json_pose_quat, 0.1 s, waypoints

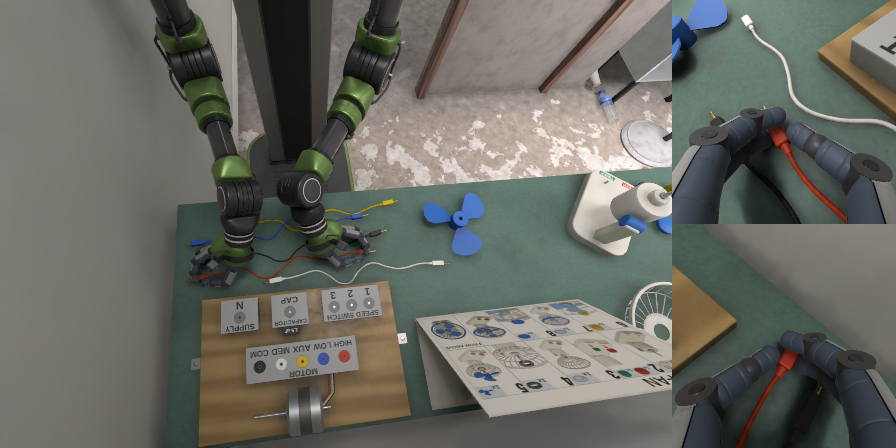R 554 -254 17, 32 -74 -59, -71 -60 36, 6, tips 0 -12 144, 12 6 147, -12 16 146. L 536 125 16, 25 76 -59, 77 -53 -36, 6, tips 0 11 143, 12 -7 147, -12 -17 147. Base. Camera 718 -8 776, -33 10 -94, 13 99 6
{"right": {"position": [0.554, -0.254, 0.017], "rotation": [0.329, 0.838, -0.305, 0.310], "gripper": 0.006, "thumb": [0.000, -0.012, 0.144], "index": [0.012, 0.006, 0.147], "middle": [-0.012, 0.016, 0.146]}, "left": {"position": [0.536, 0.125, 0.016], "rotation": [0.342, -0.824, -0.343, -0.293], "gripper": 0.006, "thumb": [0.000, 0.011, 0.143], "index": [0.012, -0.007, 0.147], "middle": [-0.012, -0.017, 0.147]}, "base": [0.000, 0.000, 0.000]}

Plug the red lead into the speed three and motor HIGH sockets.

{"right": {"position": [0.549, -0.256, 0.010], "rotation": [0.332, 0.841, -0.303, 0.300], "gripper": 0.001, "thumb": [0.000, -0.007, 0.142], "index": [0.012, 0.001, 0.143], "middle": [-0.012, 0.009, 0.144]}, "left": {"position": [0.532, 0.127, 0.009], "rotation": [0.344, -0.827, -0.343, -0.284], "gripper": 0.009, "thumb": [0.000, 0.014, 0.144], "index": [0.012, -0.005, 0.147], "middle": [-0.012, -0.014, 0.146]}, "base": [-0.001, 0.000, 0.000]}
